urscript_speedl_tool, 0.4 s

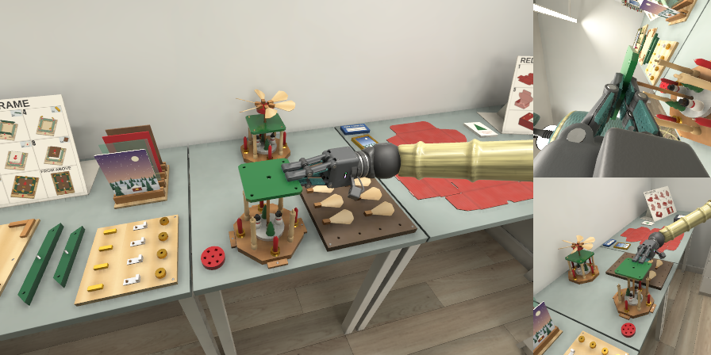R 55 377 440, -97 0 -23, 0 100 0, 8. Camera 574, 0 66 75, 100 0 0

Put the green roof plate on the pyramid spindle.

speedl(in_tool([0.001, 0.089, 0.002, 0.00, -0.01, -0.01]), a=5)
rq_move(255)
